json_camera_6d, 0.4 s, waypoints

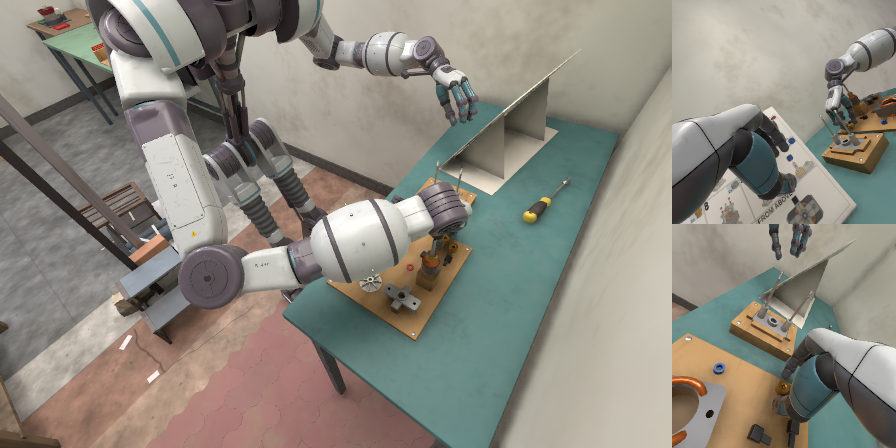R 289 34 838, 11 64 76, 68 -60 41, 18, tips 21 31 153, 23 85 155, 9 54 93. L 374 -323 964, 31 93 20, -19 -15 97, 40, tips 21 -28 153, 30 -89 155, 6 -89 154. Base. Camera 1524, -12 -64 -76
{"right": {"position": [0.289, 0.034, 0.838], "rotation": [-0.722, -0.470, 0.507, 0.682, -0.603, 0.413], "gripper": 0.018, "thumb": [0.021, 0.031, 0.153], "index": [0.023, 0.085, 0.155], "middle": [0.009, 0.054, 0.093]}, "left": {"position": [0.374, -0.323, 0.964], "rotation": [-0.930, 0.342, -0.131, -0.192, -0.149, 0.970], "gripper": 0.040, "thumb": [0.021, -0.028, 0.153], "index": [0.030, -0.089, 0.155], "middle": [0.006, -0.089, 0.154]}, "base": [0.000, 0.000, 0.000]}

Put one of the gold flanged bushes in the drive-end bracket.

{"right": {"position": [0.290, 0.035, 0.838], "rotation": [-0.723, -0.470, 0.506, 0.682, -0.605, 0.412], "gripper": 0.004, "thumb": [0.021, 0.039, 0.153], "index": [0.024, 0.076, 0.155], "middle": [0.009, 0.054, 0.093]}, "left": {"position": [0.374, -0.323, 0.964], "rotation": [-0.930, 0.342, -0.131, -0.192, -0.149, 0.970], "gripper": 0.041, "thumb": [0.022, -0.027, 0.153], "index": [0.030, -0.088, 0.154], "middle": [0.005, -0.089, 0.154]}, "base": [0.000, 0.000, 0.000]}
